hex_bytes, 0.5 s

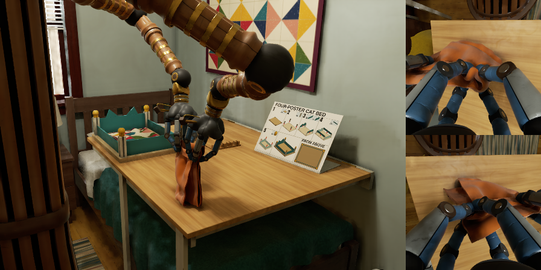R -18 449 1215, -31 94 14, 26 -6 96, 8, tips 0 -9 179, 13 -5 179, 0 18 179, -16 5 178. L -78 448 1314, 3 92 -39, -98 10 17, 12, tips 0 18 179, 17 6 179, 2 -14 178, -14 -3 176. Base. Camera 645, 0 29 96, 100 -2 0

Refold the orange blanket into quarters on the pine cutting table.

6439718DD87B86A82CFFF8008008008008008008008008008008008006356B18CF7838737B4FFF800800800800800800800800800800800800800800800
